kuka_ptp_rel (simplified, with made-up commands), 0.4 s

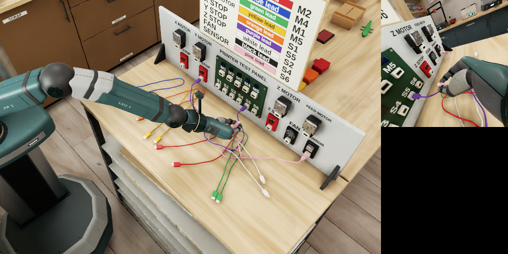R joints -49 61 64 -8 78, 587 656 81, -1 88 -47, 99 -5 -12, 0, tips 11 36 124, 16 58 126, 6 45 62. Torso joints 610. Base. Camera 1023 33 1009, -45 42 -78, 69 73 -1

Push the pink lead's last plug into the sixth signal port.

PTP_REL {A1 2.99, A2 -9.77, A3 18.86, A4 -5.07, A5 -4.91}
GRIP(0.0)
